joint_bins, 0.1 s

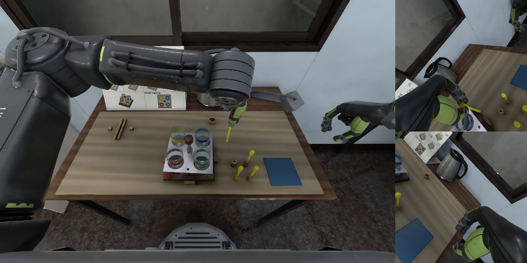R joints 108 99 -99 121 87 -62 8, 384 -406 217, 0 0 -100, 97 26 0, 21, tips 15 29 124, 24 65 125, 6 65 125, -10 40 66, -21 39 59. L joints 102 7 -88 109 66 -83 81, 402 -105 252, 1 1 -100, -92 39 0, 6, tips 15 -36 124, 23 -54 125, 7 -59 126, -10 -41 59, -21 -41 53. Torso joints 384. Base. Head 0 52. Camera 97 -4 586, 62 0 -78, 0 -100 0

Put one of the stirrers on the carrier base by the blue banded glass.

128 128 128 128 128 128 128 55 128 128 128 128 128 128 128 128 128 128 128 128 128 128 128 129 137 128 128 129 123 131 0 128 128 128 128 128 128 128 128 128 128 128 128 128 128 128 128 128 128 128 128 128
